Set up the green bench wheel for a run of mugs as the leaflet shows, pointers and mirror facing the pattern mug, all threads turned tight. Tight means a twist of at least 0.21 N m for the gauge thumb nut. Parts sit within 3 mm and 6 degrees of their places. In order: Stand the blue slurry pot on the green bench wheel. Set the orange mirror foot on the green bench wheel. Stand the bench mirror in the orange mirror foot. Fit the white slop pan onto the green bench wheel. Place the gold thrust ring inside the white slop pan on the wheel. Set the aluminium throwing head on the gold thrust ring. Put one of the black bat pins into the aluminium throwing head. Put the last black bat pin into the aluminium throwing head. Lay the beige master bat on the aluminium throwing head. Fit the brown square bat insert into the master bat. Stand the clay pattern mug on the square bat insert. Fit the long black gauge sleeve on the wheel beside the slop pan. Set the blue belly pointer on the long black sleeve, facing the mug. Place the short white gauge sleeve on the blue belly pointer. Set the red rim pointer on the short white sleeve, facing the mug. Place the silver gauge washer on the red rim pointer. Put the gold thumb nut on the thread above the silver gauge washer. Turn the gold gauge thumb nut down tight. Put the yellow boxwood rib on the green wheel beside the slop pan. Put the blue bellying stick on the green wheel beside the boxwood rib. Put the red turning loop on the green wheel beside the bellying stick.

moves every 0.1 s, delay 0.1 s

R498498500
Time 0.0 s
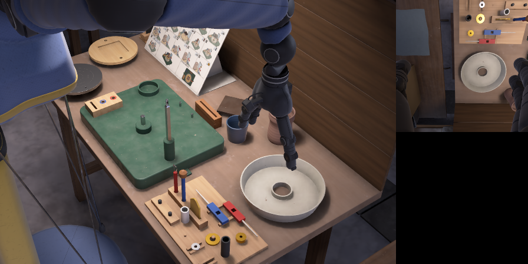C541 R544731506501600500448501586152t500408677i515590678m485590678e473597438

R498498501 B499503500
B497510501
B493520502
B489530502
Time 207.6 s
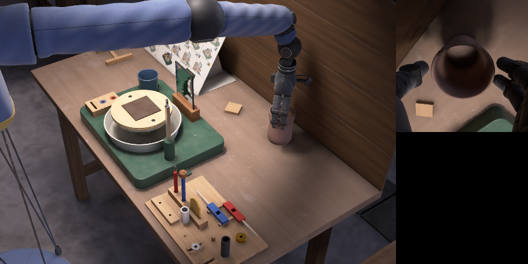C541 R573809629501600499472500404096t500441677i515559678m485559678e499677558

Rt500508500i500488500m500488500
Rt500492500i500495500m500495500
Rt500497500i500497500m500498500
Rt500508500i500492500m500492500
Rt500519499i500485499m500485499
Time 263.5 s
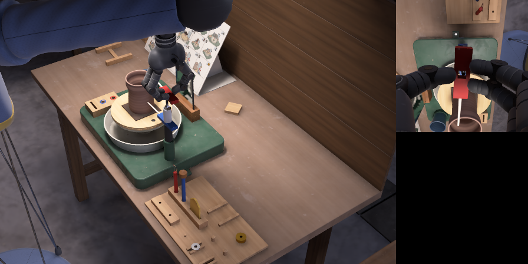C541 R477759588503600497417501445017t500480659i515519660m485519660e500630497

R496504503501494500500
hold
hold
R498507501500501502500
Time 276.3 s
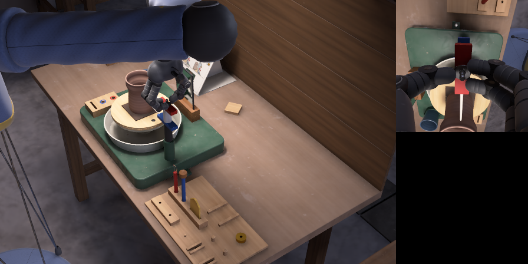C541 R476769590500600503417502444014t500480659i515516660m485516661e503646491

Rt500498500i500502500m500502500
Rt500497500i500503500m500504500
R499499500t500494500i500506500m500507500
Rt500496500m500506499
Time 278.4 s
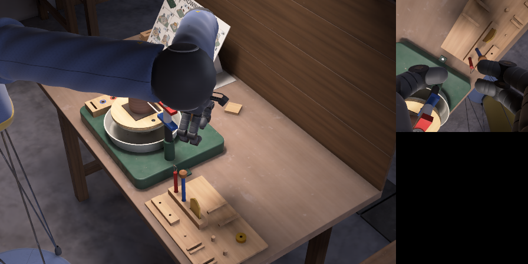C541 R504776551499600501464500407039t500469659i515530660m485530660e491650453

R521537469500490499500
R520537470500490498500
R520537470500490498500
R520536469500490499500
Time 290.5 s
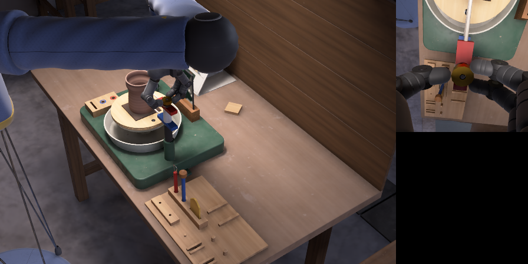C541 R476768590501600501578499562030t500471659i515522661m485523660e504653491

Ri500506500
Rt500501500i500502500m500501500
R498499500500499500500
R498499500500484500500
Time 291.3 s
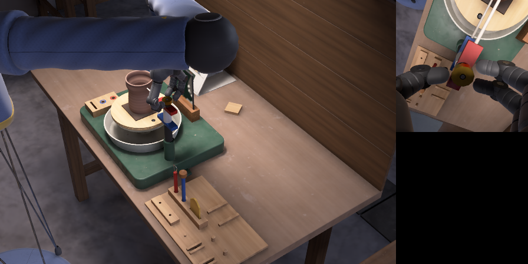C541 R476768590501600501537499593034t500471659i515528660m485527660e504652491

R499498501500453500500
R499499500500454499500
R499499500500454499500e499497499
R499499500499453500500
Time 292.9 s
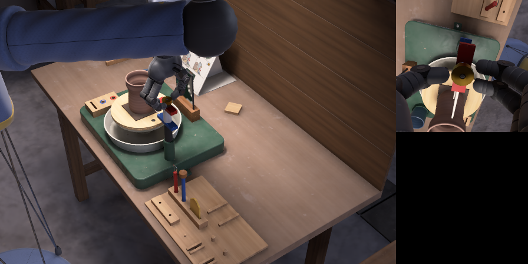C541 R476768590500600501448501415034t500471659i515528660m485527660e503643494

R498499500500452499500
R498499500500452500500e499496498
R498499500500452500500
R498498501500451500500
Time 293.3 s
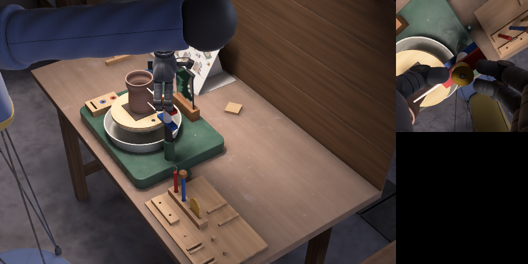C541 R476768590501600501518501402034t500471659i515528660m485527660e503641495

R498498500500451500500e499497499
R498499500500452499500
R498499500500452499500e499495499
R498499500500451500500
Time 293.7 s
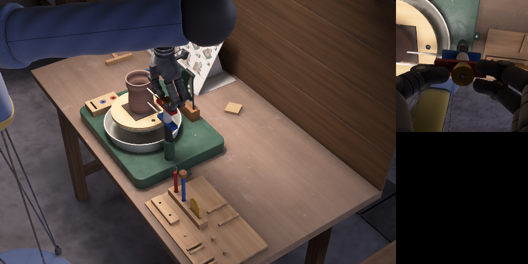C541 R476768590501600501579500439034t500471659i515528660m485527660e502638496

R498498500500451500500e499496498
R498499499499452500500
R498498500499458500500e499494501
R499498500500476500500
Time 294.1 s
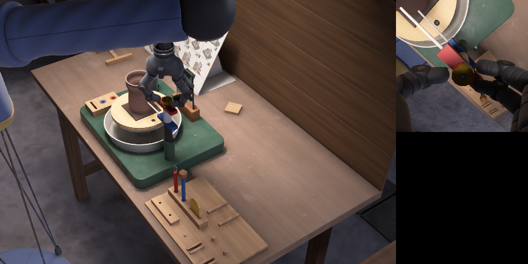C541 R476768590500600500600500498034t500471659i515528660m485527660e502636497

R499498501
R499499500500499500500
hold
hold
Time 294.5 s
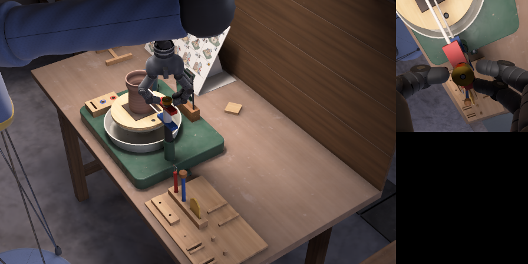C541 R476768590500600501599500512034t500471659i515528660m485527660e502635497

Rt500505500i500494500m500495500
hold
Rm500495500
Rt500499500i500494500m500495500
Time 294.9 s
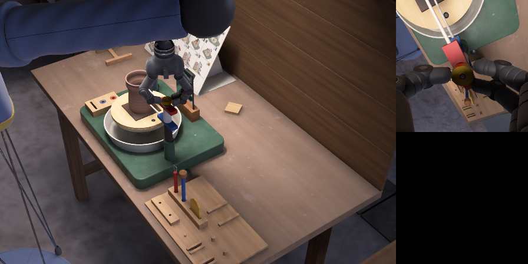C541 R476768590500600500599500511025t500475659i515523660m485523660e502635497

Ri500499500m500499500
Rt500503498i500497498m500497498
Rt500509495i500494496m500494496
Rt500512494i500491495m500491495
R498498501500506499500
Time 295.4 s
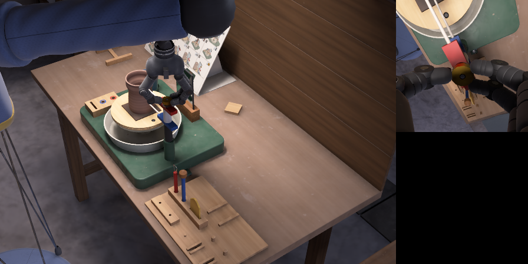C541 R476768590500600500599500511020t500477657i515519659m485519658e502636497

R498498501500524499500t500511496i500491497m500491498
R498498501500541500500t500510496m500492498e501505496
R499498501501548500500
R499498501500549500500t500508496i500492497m500493497
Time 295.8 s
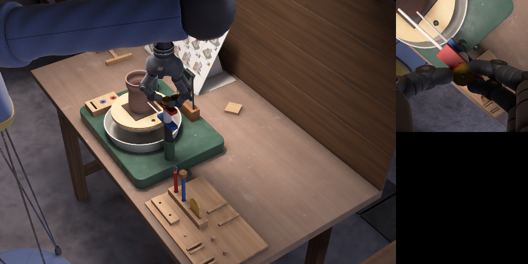C541 R476768590501600501592499461019t500477658i515518659m485519659e502637496

R499498501500549500500t500507497i500493497m500494498e501507496
R499499501500549500500i500494497m500495498
R499498501500548500500t500506498i500495498
R499498501500548500500m500496499e501507495
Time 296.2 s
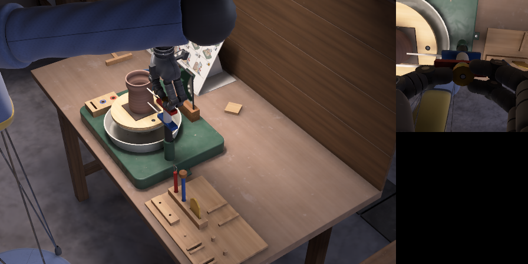C541 R476768590501600500542500409019t500477658i515519660m485519659e503640496

R499499501500549500500t500505498
R499499501500549500500e501507495
R499499500501549500500i500495498m500496498
R499499500500549500500i500496498e500505496
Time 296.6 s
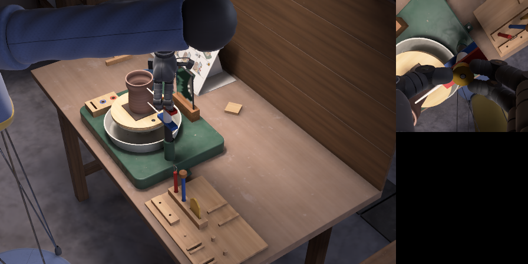C541 R476768590501600501461501408020t500477658i515519660m485519660e503643494

R499499500500548500500t500505498m500497499
R499499501500548500500
R499499500500549500500e501508494
R498499500500549500500
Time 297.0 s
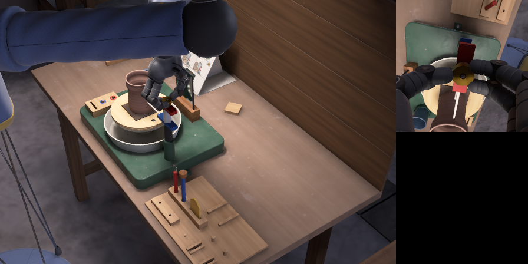C541 R476768590501600501414501449020t500477658i515519660m485519660e503645494

R498499500500549500500e500504497
R498499500500548500500
R498499500500548500500
R498499500500549500500e500506496
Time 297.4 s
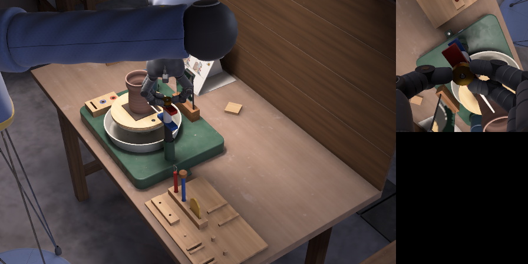C541 R476768590501600501404500528020t500477658i515519660m485519660e503647493

R498499500500549500500
R498499500500548500500
R498499500500547500500e500505497
R498499500500547500500
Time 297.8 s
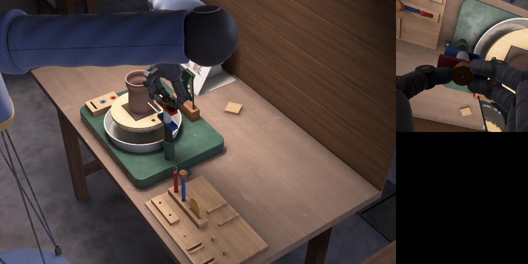C541 R476768590501600501439500580020t500477658i515519660m485519660e504649492

R497499500500547500500
R497499500500547500500e500506497
R498499501500546500500
R497499501500546500500
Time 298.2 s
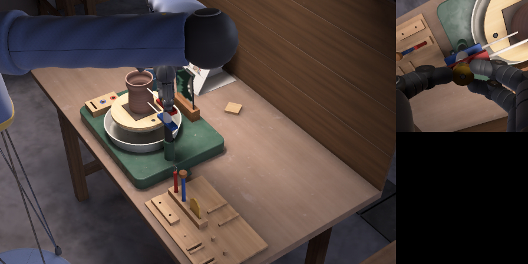C541 R476768590501600500514499599020t500477658i515519660m485519660e504651492

R497499501500547500500e501506494
R498499501500547500500
R498499501500547500500t500505497e500505497
R498499501500534500500t500502498i500498499m500498499
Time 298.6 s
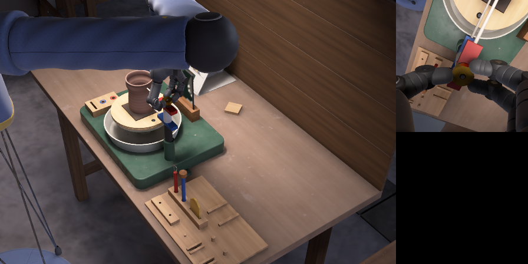C541 R476768590501600500569499573020t500477658i515519660m485519660e504653492

R498499501500515500500t500499500i500501500m500501500
Rt500498500i500502500m500502500
R498499500500500500500t500497500i500503500m500503500
Rt500496500i500504500m500504500
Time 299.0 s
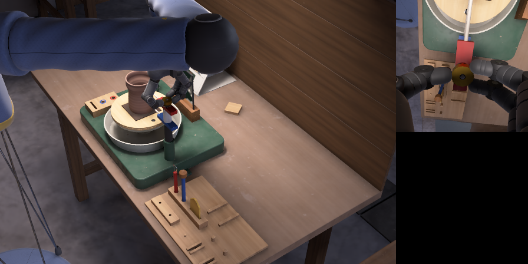C541 R476768590501600501578499562024t500474658i515520660m485521660e504653492

Rt500495500i500507500m500507500
Rt500497500m500507500
Rt500499500m500504500
hold
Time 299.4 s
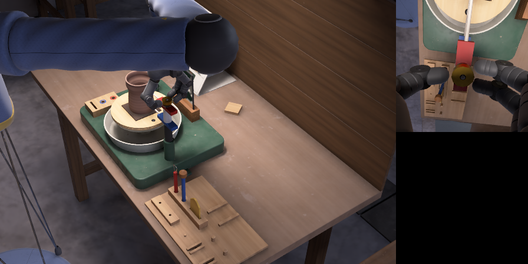C541 R476768590501600501578499563034t500471658i515527660m485528660e504653492

hold
R499498501500488500500
R499498500500469500500e499498498
R499499500500457500500
R498499500500454499500e499497499
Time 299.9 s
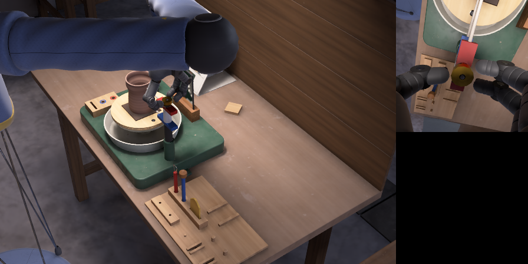C541 R476768590500600500556499583034t500471658i515527660m485528660e504652492

R499498501500453499500
R499498501500453500500e500496496
R499499500500454500500
R499499500500454500500
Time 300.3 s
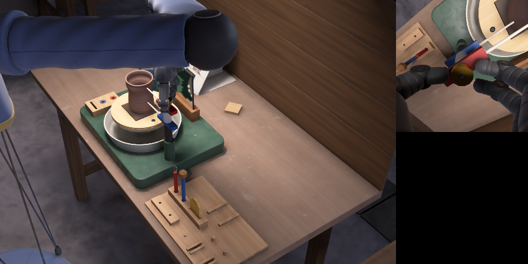C541 R476768590501600501480499598034t500471658i515527660m485528660e504650492

R499499500500453500500e499497498
R499498501500453499500
R498498501500453499500
R498499501500452500500e499496499
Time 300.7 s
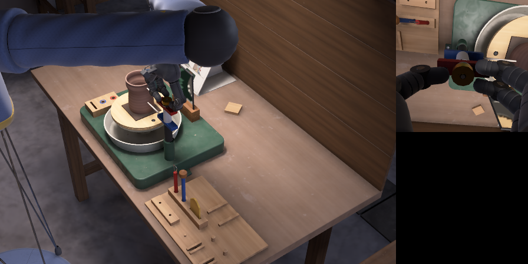C541 R476768590501600501427500568034t500471658i515527660m485528660e504649492

R499498501500452500500
R499498501500452499500
R499499500500452499500e499496500
R498499500500451499500
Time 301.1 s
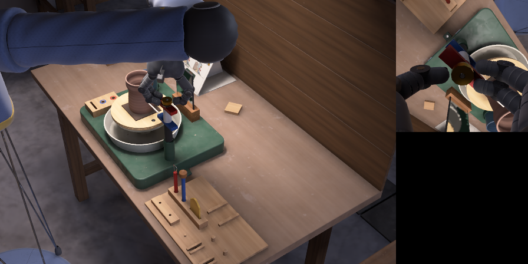C541 R476768590501600501400501502034t500471658i515527660m485528660e503646493

R498498501500451500500
R498498502500452500500e499496501
R499498501500452499500
R498499501500451499500
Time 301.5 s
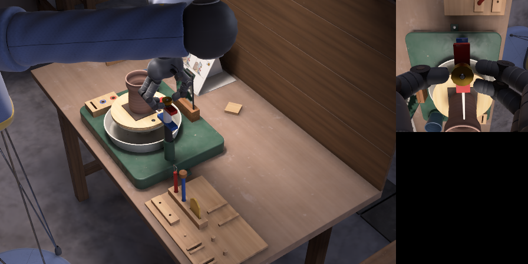C541 R476768590500600501424501435034t500471658i515527660m485528660e503644494

R498499500500451500500e499497499
R498499500500452500500
R498498500500452499500
R498499500500452499500e499496500
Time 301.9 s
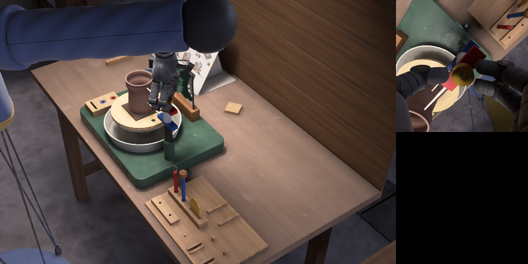C541 R476768590500600501487501401034t500471658i515527660m485528660e503642495

R498498501500451500500
R498498501500451500500e499496499
R498499500500452500500
R498499499500452499500e499496499
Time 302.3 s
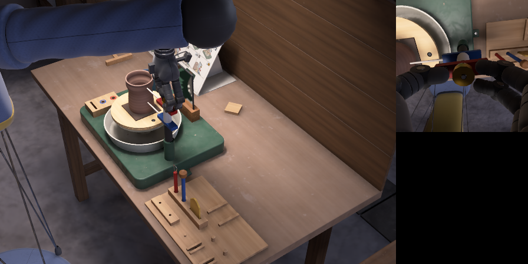C541 R476768590500600501557501418034t500471658i515527660m485528660e503640496

R498499499500451499500
R498498500500451500500e498493501
R498498500499452500500
R498498500500455500500
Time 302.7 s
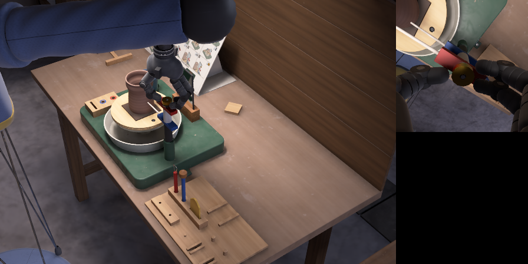C541 R476768590501600501599499486034t500471658i515527660m485528660e502636497

R498498501500472500500
R499499500500490500500
hold
hold
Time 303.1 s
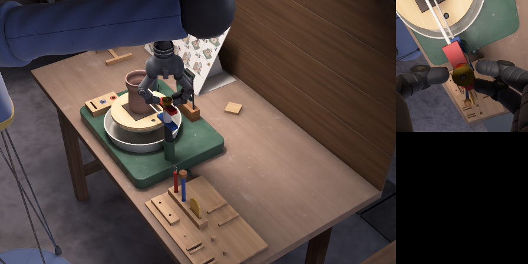C541 R476768590500600501599500512034t500471658i515527660m485528660e502636497

Rt500506500i500496500m500496500
Rt500507500i500495500m500490500
Rm500495500
Rt500498500i500495500m500495500
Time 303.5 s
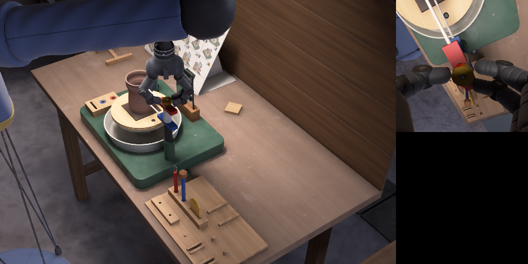C541 R476768590500600501599500511026t500475659i515524660m485523660e502636497

Ri500495500m500501500
Rt500500499i500499499m500498499
Rt500506497i500497498m500494497
Rt500510496i500495497m500492497
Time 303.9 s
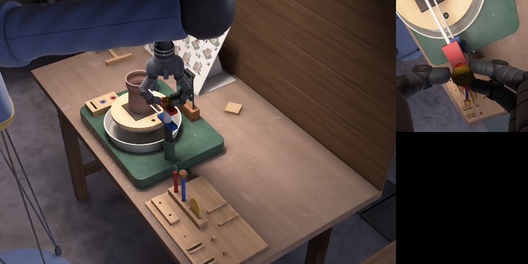C541 R476768590500600501599500511024t500474658i515521659m485521660e502636497

R498498500500503499500t500507497i500496498m500494498
R498498501500520499500t500507497i500495498m500494497
R498498501500539500500e501506496
R499498501500547501500t500508497i500493498m500491497
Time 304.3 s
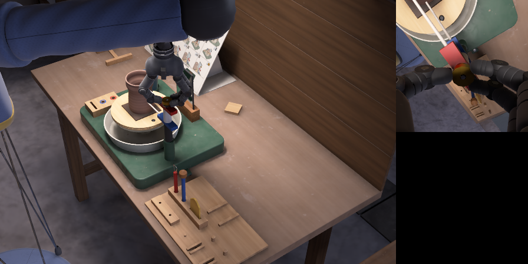C541 R476768590501600501598499482021t500476658i515519659m485520659e502637496

R499498501500549500500t500509496i500493497e501506496
R499498501500549500500t500510496i500493497m500490496
R498498501500549500500e501507495
R499498501500549500500m500491496
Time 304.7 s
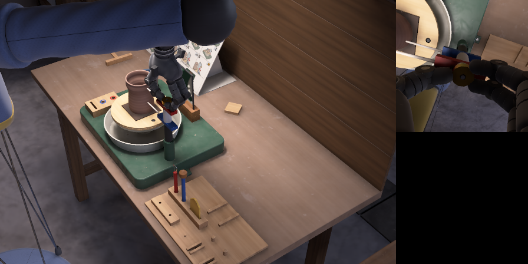C541 R476768590500600501560500420020t500477658i515519659m485520660e503640496

R499499501500548500500t500508497i500494498m500491497e501506495
R499498500500548500500m500492497
R499498500500549500500t500507497
R499499500500549500500i500495498e500506496
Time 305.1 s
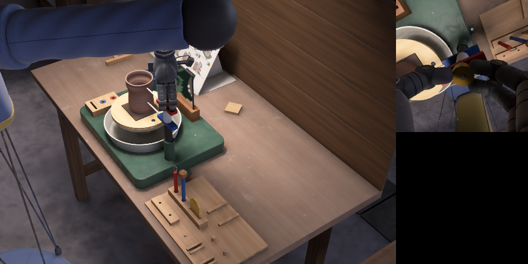C541 R476768590500600501483501402020t500477658i515519660m485520660e503643495

R499499500500548500500t500507497m500493497
R499499501500548500500
R499499500500549500500t500506497e500507497
R498499500500549500500
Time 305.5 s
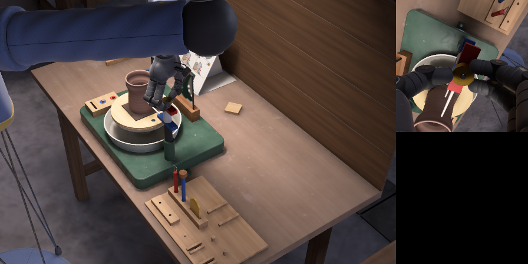C541 R476768590500600501427501431020t500477658i515519660m485520660e503644494

R498499500500549500500i500496498
R499499500500549500500m500494497e500505497
R499499500500548500500
R498499500500548500500
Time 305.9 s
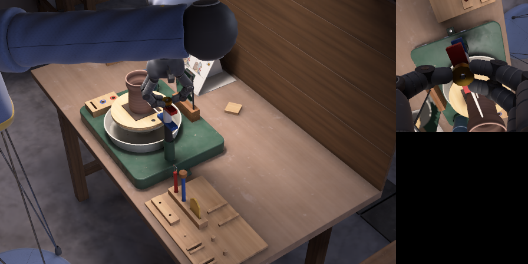C541 R476768590501600501400501498020t500476658i515519659m485520660e503646493

R498499500500549500500e500506497
R498499500500549500500
R498499500500548500500
R498499500500547500500e500505497
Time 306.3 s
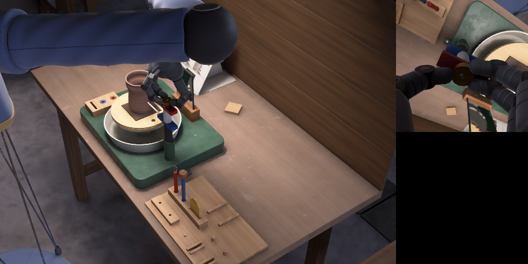C541 R476768590501600501430500572020t500476658i515519659m485519660e504649492

R498499500500547500500
R498499501500547500500
R498499500500547500500e501507494
R498499500500547500500
